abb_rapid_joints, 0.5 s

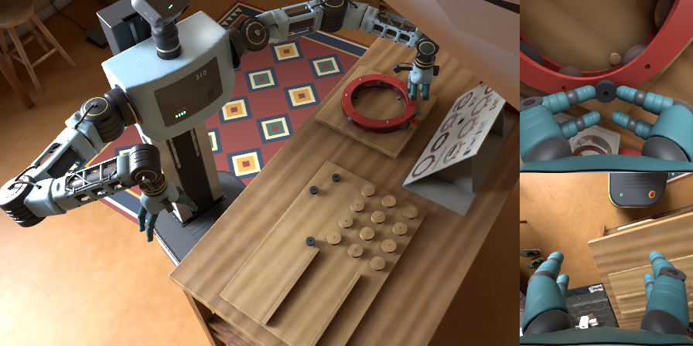R joints 89 72 -69 133 103 -104 -28, 356 -240 214, 0 0 -100, 0 100 0, 112, tips 19 -66 131, 19 66 131, -19 66 131, -19 -66 131. L joints 41 83 -47 59 89 -82 -71, 394 660 52, 0 -1 -100, -70 71 -1, 21, tips 19 18 109, 19 -19 109, -19 -15 107, -19 15 108. Torso joints 638. Base. Camera 1030 -386 1248, -49 31 -81, 62 78 -7
T_ROB_R: MoveAbsJ [88.7,71.9,-69.0,132.9,102.8,-104.4,-27.5], vmax, fine, tool0;
T_ROB_R: g_MoveTo 111.7;
T_ROB_R: Set_thumb [18.6,-65.9,131.1];
T_ROB_R: Set_index [18.6,65.7,131.2];
T_ROB_R: Set_middle [-18.6,65.7,131.2];
T_ROB_R: Set_ring [-18.6,-65.7,131.2];
T_ROB_L: MoveAbsJ [41.5,82.5,-46.9,58.7,88.9,-82.3,-71.4], vmax, fine, tool0;
T_ROB_L: g_MoveTo 21.1;
T_ROB_L: Set_thumb [18.6,17.9,108.7];
T_ROB_L: Set_index [18.6,-19.3,109.0];
T_ROB_L: Set_middle [-18.6,-15.4,107.5];
T_ROB_L: Set_ring [-18.6,15.0,107.5];
Set_torso [638.1];
Set_base [0.0,0.0,0.0];

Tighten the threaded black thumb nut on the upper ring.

T_ROB_R: Set_thumb [18.6,-65.8,131.2];
T_ROB_L: MoveAbsJ [38.6,84.8,-46.3,66.1,89.7,-81.5,-145.6], vmax, fine, tool0;
T_ROB_L: g_MoveTo 6.5;
T_ROB_L: Set_thumb [18.6,15.6,107.4];
T_ROB_L: Set_index [18.6,-15.4,107.1];
T_ROB_L: Set_middle [-18.6,-16.3,107.5];
T_ROB_L: Set_ring [-18.6,15.6,107.2];
Set_base [-0.2,-0.1,0.0];
